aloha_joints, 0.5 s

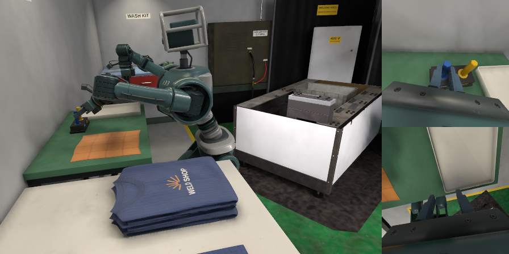R joints 113 63 -77 128 -60 110 -109, 299 -241 149, 0 -2 -100, -1 -100 2, 50. L joints 107 7 -105 100 -136 68 -85, 543 -87 82, 81 -22 -54, -26 -96 0, 17. Torso joints 260. Base. Camera 229 1164 455, -17 -91 -36, -98 20 -4
[1.860, 0.126, -1.839, 1.748, -2.377, 1.186, -1.489, 0.16, 1.975, 1.108, -1.348, 2.234, -1.047, 1.915, -1.897, 0.46, 0.260, 0.000, 0.000, 0.000]

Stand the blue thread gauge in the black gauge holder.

[1.880, 0.145, -1.827, 1.804, -2.358, 1.217, -1.476, 0.33, 1.972, 0.931, -1.348, 2.233, -1.030, 1.848, -1.721, 0.46, 0.260, 0.000, 0.000, 0.000]
